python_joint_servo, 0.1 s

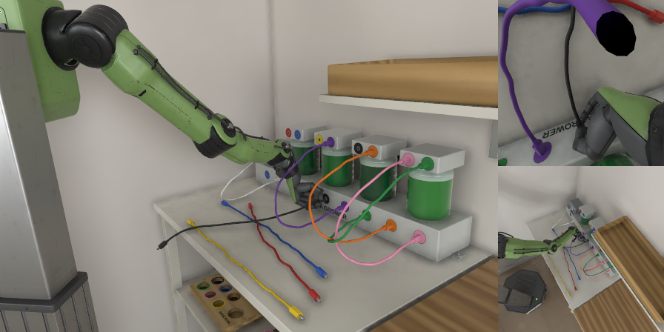R joints 26 33 40 -52 -85, 468 -621 45, -5 -92 -38, 36 34 -87, 4, tips 17 32 108, 19 55 110, 7 46 62, -11 44 55. Torso joints 882. Base. Camera -675 -594 508, 95 17 -28, 16 -99 -6
arm.servo_j([0.453, 0.572, 0.706, -0.907, -1.487])
arm.gripper.move(0.004)
arm.move_thumb(0.017, 0.032, 0.108)
arm.move_index(0.019, 0.055, 0.110)
arm.move_middle(0.007, 0.046, 0.062)
arm.move_ring(-0.011, 0.044, 0.055)
torso.move(0.882)
base.move(0.000, 0.000, 0.000)

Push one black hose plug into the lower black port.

arm.servo_j([0.463, 0.573, 0.692, -0.899, -1.492])
arm.gripper.move(0.000)
arm.move_thumb(0.017, 0.046, 0.100)
arm.move_index(0.023, 0.036, 0.095)
arm.move_middle(0.007, 0.045, 0.063)
arm.move_ring(-0.011, 0.043, 0.056)
